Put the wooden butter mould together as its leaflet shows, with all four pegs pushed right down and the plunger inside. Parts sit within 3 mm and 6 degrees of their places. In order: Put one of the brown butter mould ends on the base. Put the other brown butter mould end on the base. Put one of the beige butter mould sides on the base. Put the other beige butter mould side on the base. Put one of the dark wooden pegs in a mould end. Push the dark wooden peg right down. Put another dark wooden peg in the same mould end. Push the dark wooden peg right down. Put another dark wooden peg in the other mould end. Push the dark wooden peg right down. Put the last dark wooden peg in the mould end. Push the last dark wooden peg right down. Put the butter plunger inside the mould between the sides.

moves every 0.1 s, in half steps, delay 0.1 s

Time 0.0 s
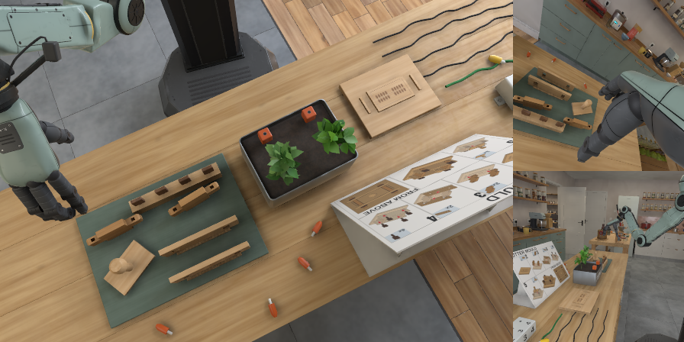C573 R414655297500600500526500404115t519487648i527625649m505626650r484626645e424654385

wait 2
Ri501500500m501500500r500488501
Ri502500500m502500500r500451492
Ri503500500m502500500r502430465
Rm502500500r503439438
Rr504471444
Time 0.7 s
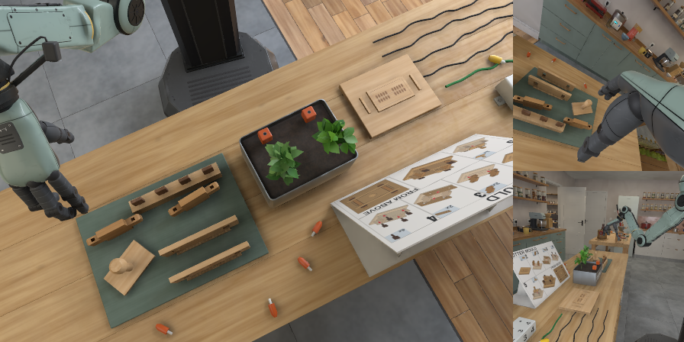C573 R414655297500600500526500404115t519487648i529625649m507626650r483577636e424654385

hold
hold
R500502500i500499500
R499510496499498502500t500504501i500494501m500496500r500500499
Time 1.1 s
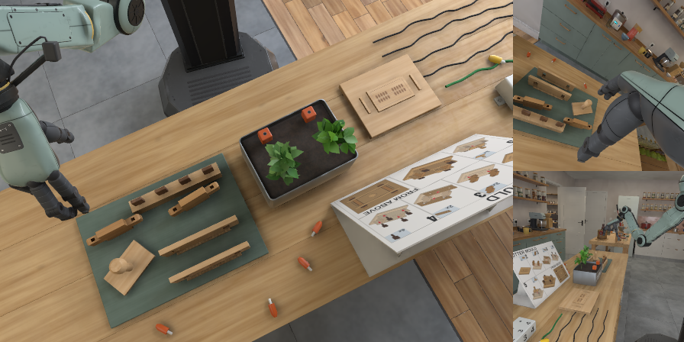C573 R414655297500600500526500404115t519487647i530625649m508626650r487548581e424654385

R497524489499494504500t500507501i500491501m500493500
R496550480498490506500t500510501i500489500m500490500
R497572472497486508500t500510500i500489500m500489500
R496588467497484509500t500510500i500490500m500489500
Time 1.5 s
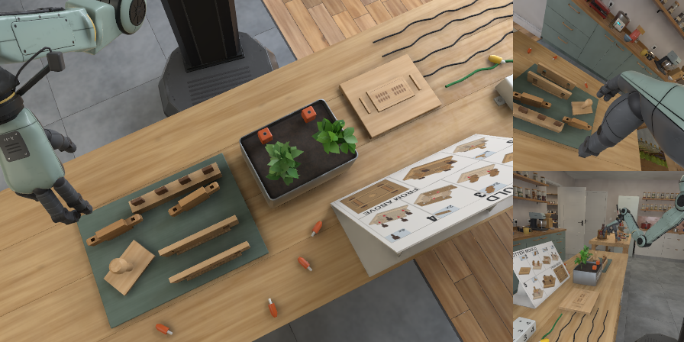C573 R413661294498600499531500405104t520494649i530615650m508619650r487548580e425655386

R492596466494484511500t500511500i501490500m500489500
R492596466494484511500t500511500i500489500m500489500
R494594468492484510500t500511500i500489500m500489500
R495590471493484508500t500511500i500489500m500489500
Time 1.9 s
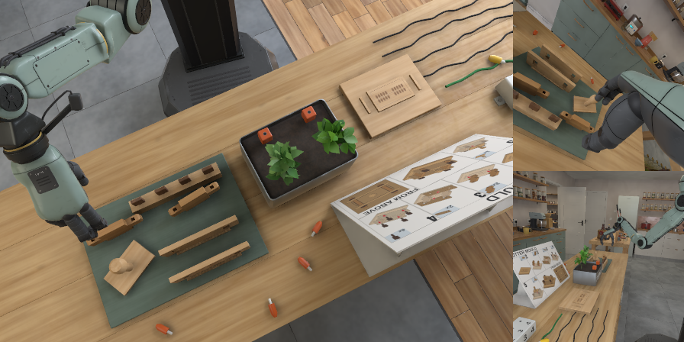C573 R412681287491600497542501409077t520507649i531602650m508605650r487548580e426657388

R496586475493486508500t500510500i500489500m500489500
R496570482494492506500t500510500i500489500m500489500
R497554489497496503500t500509500i500489500m500489500
R499526496t500509500i500495500m500490500
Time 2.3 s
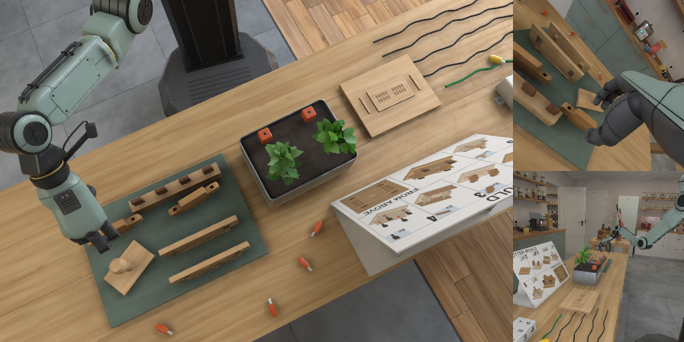C573 R410699281486599492551501414050t520520649i531588650m508591650r487548580e427658388

R500506500497498501500t500509500i500496500m500495500
R500500500t500500499i500498500m500499500
Rt500503499i500496499m500497499r500500498
R500502500t500501500i500499500m500498500r499500500
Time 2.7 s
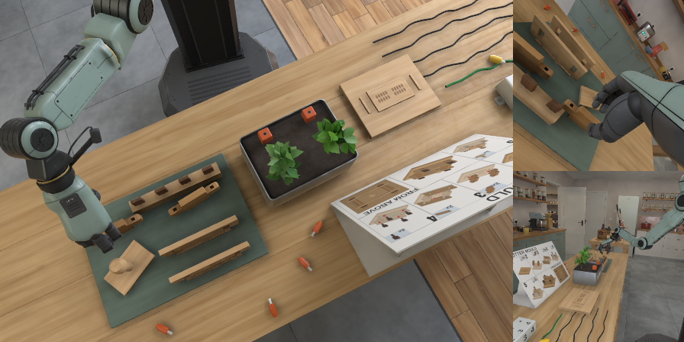C573 R410703280485598491552500415033t520529649i531581650m508582650r487548580e427658389

R501520498t500501500m500499500
R501536498t500504500i500499500m500499500r500500499
R500536500t500501500i500501500m501500500r501500500
R500528500t500501500i500499500m500499500
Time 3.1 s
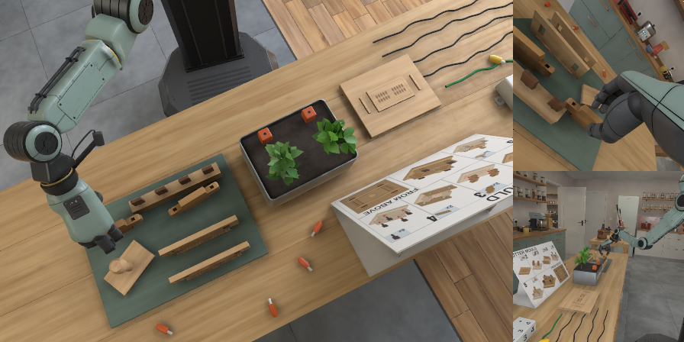C573 R410707280485598491552500415031t520530648i531580650m508581650r486548579e427658389

R500514500i500502500m500501500r500500501
R500504500i500501500
hold
hold
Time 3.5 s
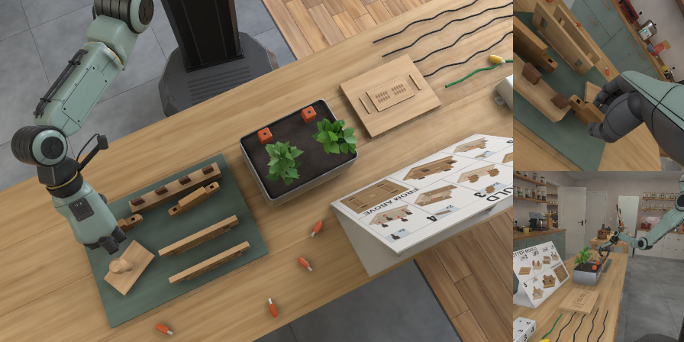C573 R410711280485598491552500415031t520531648i531581650m508581650r487548579e427659389

Rt500504500i498498500m499498500
Rt500506500i498495499m499495498
Rt500506500m499495498
Rt500507499i499495498m499495498
Rt500507499i499495498m499495498
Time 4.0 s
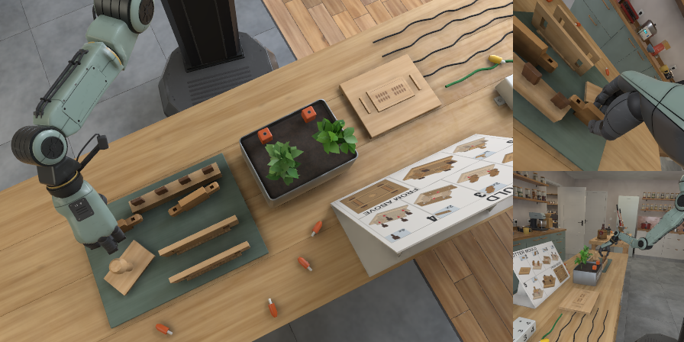C573 R410711280485598491552500415020t520537648i529576649m507577648r487548579e427659389

Rt501507499i500495498m499495498
Rt501506499i500495498m499495498
Rt500507499i500495498m499495498
Rt500508498
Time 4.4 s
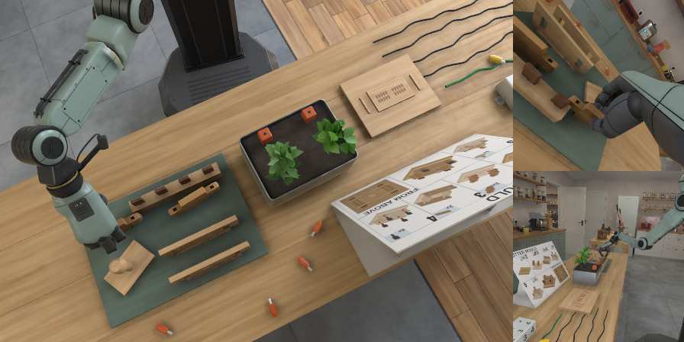C573 R410711280485598491552500415012t520541648i528573647m505572646r487548579e427659389

Rt499509498m500495498
Rt499510498
hold
hold
R500502500
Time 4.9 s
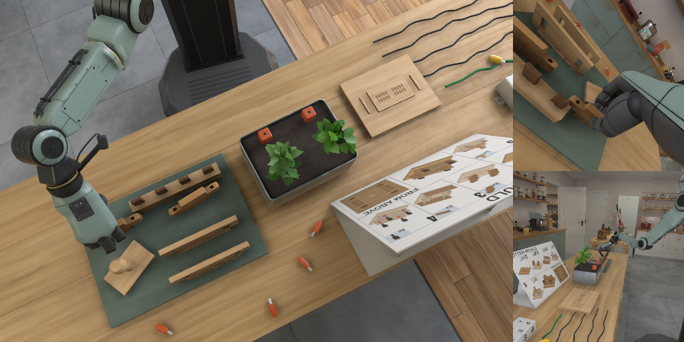C573 R410711280485598491552500415011t519541649i528573647m505572646r487548579e427659389

Re500490500
Re500478500
Re502472501
Re502470501
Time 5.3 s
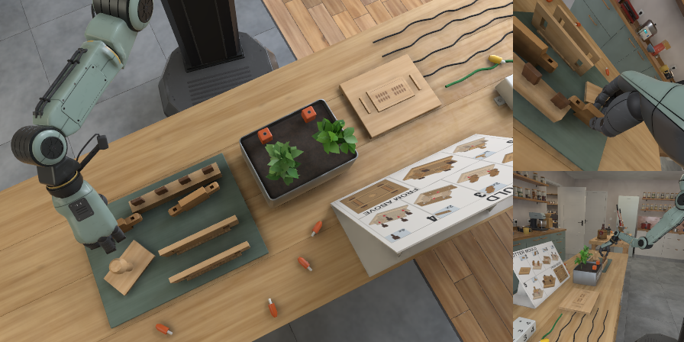C573 R410711280485598491552500415011t519541649i528573647m505572646r487548579e427656389

Re500466500
Re500462500
Re501460498
Re499460497
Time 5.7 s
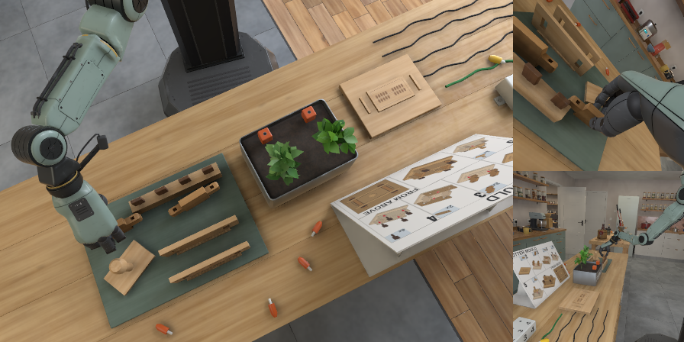C573 R410711280485598491552500415011t519542649i528573647m505572646r487548579e427649389

Re499462497
Re499468497
R500500500e499474497
Re501482498
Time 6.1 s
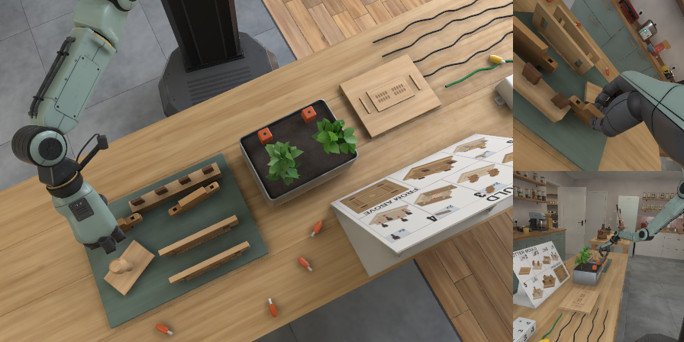C573 R410711280485598491552500415011t519542649i528573647m505572646r487548579e427640388

hold
hold
R500496500
R502472501
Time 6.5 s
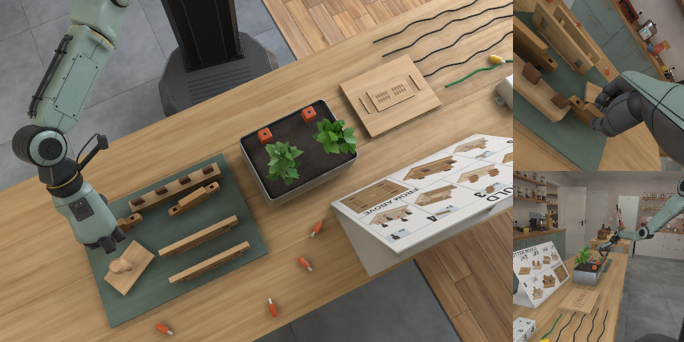C573 R410711280485598491552500415011t519542649i528573647m505572646r487548579e427638388

R502442501
R503414505
R507398511500498500500
R511394518502496501500
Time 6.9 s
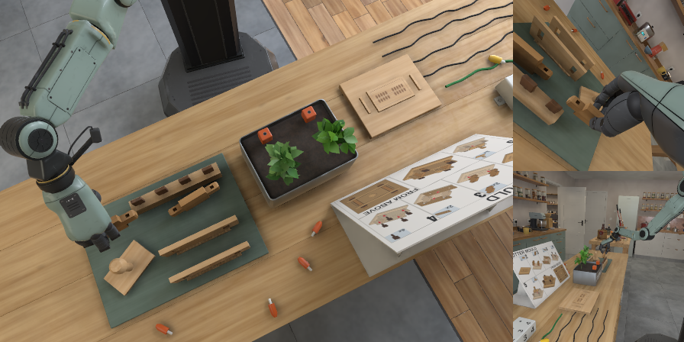C573 R411699280485598490552500415011t519541649i528572647m505572646r487548580e428640390

R515396526503492499500
R526408542503488499500
R535424560503486499500
R546452576503482499500
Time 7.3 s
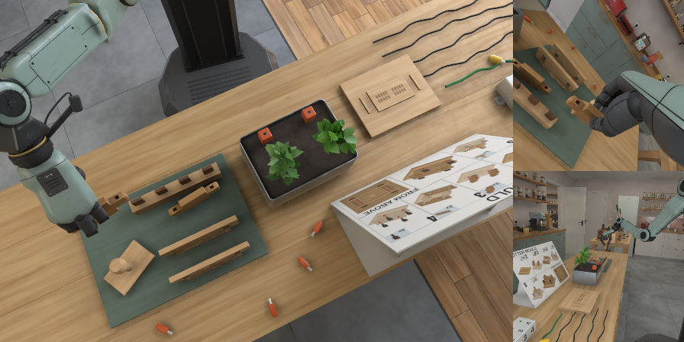C573 R414677287485598489557500418011t519541649i528572647m505572646r487548580e429642393

R553476587502478501500
R558492591503476499500
R561500590503476499500
R563502588503474499500
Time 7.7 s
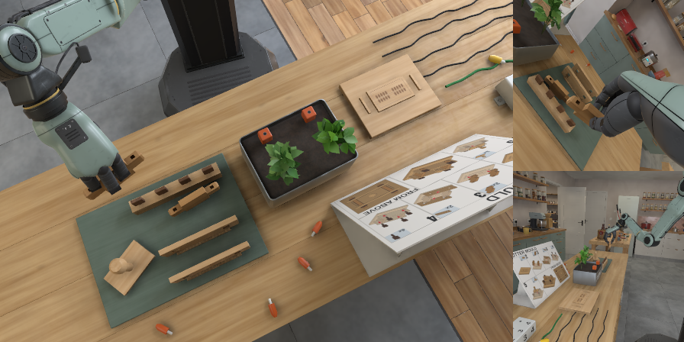C573 R426670305487598487569500428011t519541649i528572647m505572646r487548580e433651404

R568500586503474499500
R572500583503474499500
R574502581504474499500
R578502576504474499500
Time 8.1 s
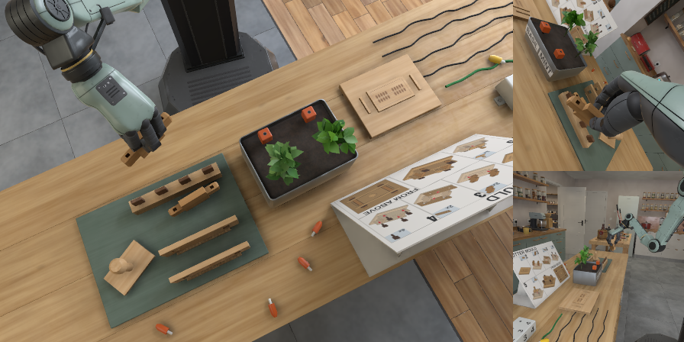C573 R441670324489598484582500442011t519541649i528572647m505572646r487548580e439657416

R581500573503472499500
R585500568503472499500
R588500565503472499500
R591500562503472499500
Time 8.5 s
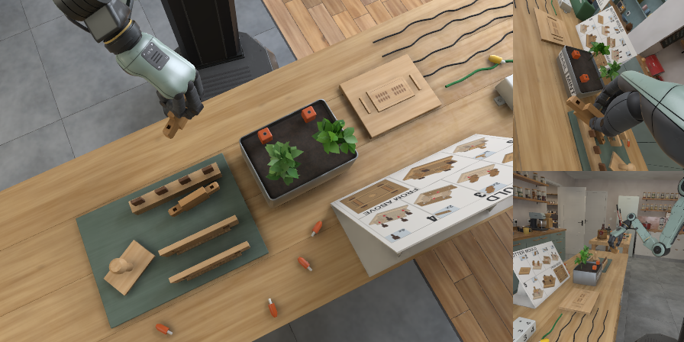C573 R459670340492598483592501460011t519541649i528572647m505572646r487548580e445661426

R595500557501472498500
R597502551501472498500
R599502545503472499500
R603500540503472499500
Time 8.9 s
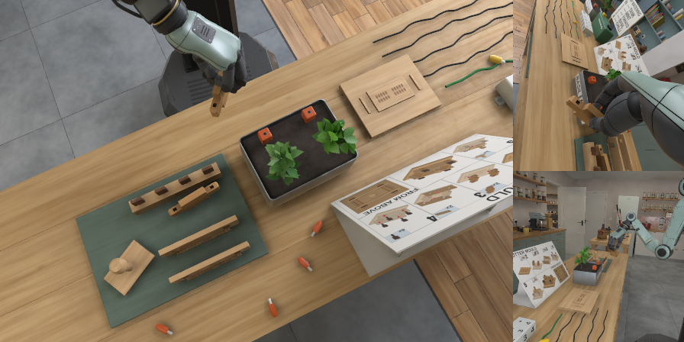C573 R480670352495598482598501480011t519541649i528572647m505572646r487548580e450663433

R604498536501474498500
R604498530501474496500
R605500526501472496500
R607500521501472498500
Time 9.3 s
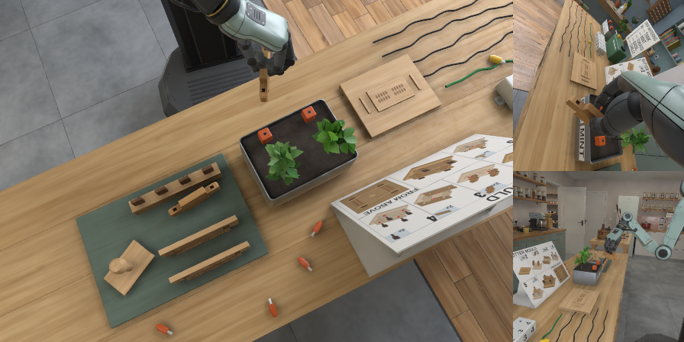C573 R502670360499598482600501500011t519541649i528572647m505572646r487548580e455663432

R611500516501474498500
R610498511501474496500
R609498509499474496500
R610498505499476497500
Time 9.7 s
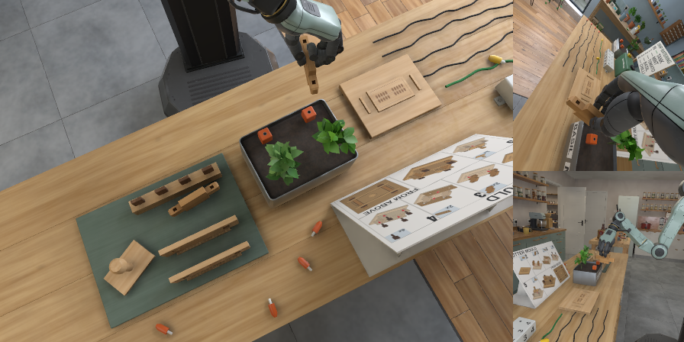C573 R526670364502599483598501520011t519541649i528572647m505572646r487548580e464660426

R609500500501476498500
R604512497501478498500
R596528496499480496500
R579548497499482496500
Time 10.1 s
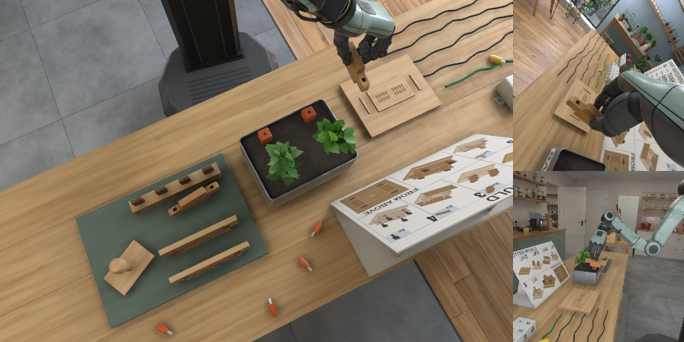C573 R550672364505599484593502537011t519541649i528572647m505572646r487548580e476655418

R558564498499488497500
R540574499499492497500
R526578498499494497500
R517580499
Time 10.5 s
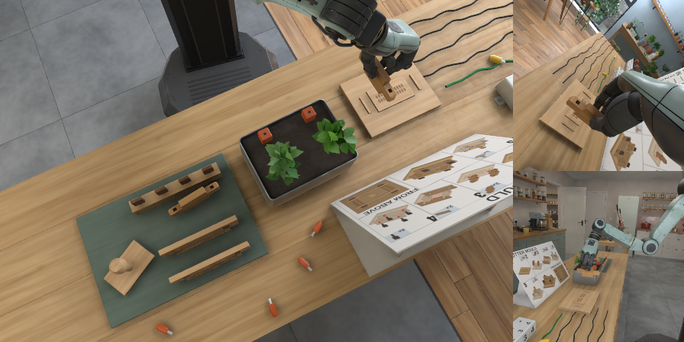C573 R564685363507599485589501546011t519541649i528572647m505572646r487548580e482652416

R510576501499498497500
R504566501
R502554501
R500530500
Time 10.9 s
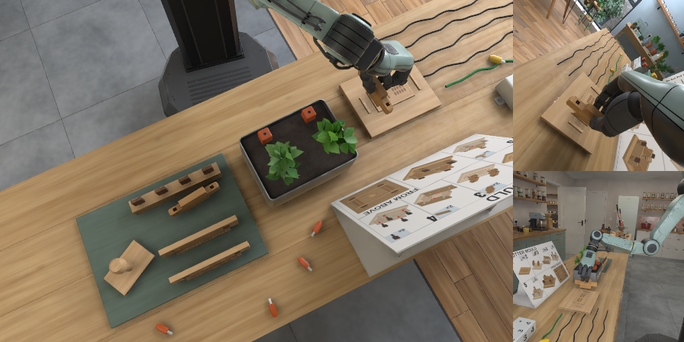C573 R566701363508598485588500548011t519541649i528572647m505572646r487548580e481653417

R500508500500500500500
hold
hold
R500502500499500502500
